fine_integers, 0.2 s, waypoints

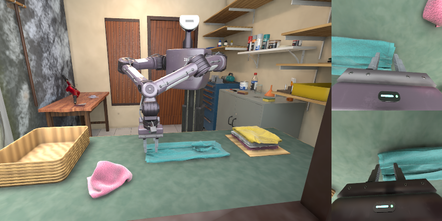R 517 0 56, 20 16 -97, -62 78 0, 38. L 611 74 57, -6 -4 -100, 62 -78 0, 40. Base. Camera 1202 509 453, -83 -49 -27, -51 86 0
51665,-3,5646,-9564,27261,1251,3821,61084,7419,5705,29412,10280,-1047,3953,0,0,0

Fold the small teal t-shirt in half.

51587,-36,4819,-9565,27267,1247,3821,61037,7533,4857,29414,10283,-1051,3953,2,1,-1
